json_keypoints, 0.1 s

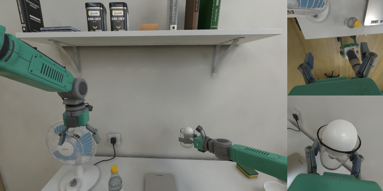R 794 -318 237, 87 43 -25, 44 -90 0, 75. L 589 198 366, 0 0 -100, 0 -100 0, 116. Base. Camera 139 -11 659, 97 -8 -23, -8 -100 0
{"right": {"points": [690.0, -370.1, 267.0, 773.0, -275.6, 237.7, 815.3, -360.9, 237.2]}, "left": {"points": [589.8, 198.1, 486.1, 589.5, 130.2, 366.1, 589.4, 266.2, 366.2]}, "base": [0.0, 0.0, 0.000]}

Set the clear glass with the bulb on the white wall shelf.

{"right": {"points": [689.4, -369.9, 288.7, 774.4, -279.4, 259.4, 812.8, -356.9, 259.1]}, "left": {"points": [589.1, 198.1, 507.8, 589.0, 130.2, 387.7, 589.0, 266.2, 387.9]}}
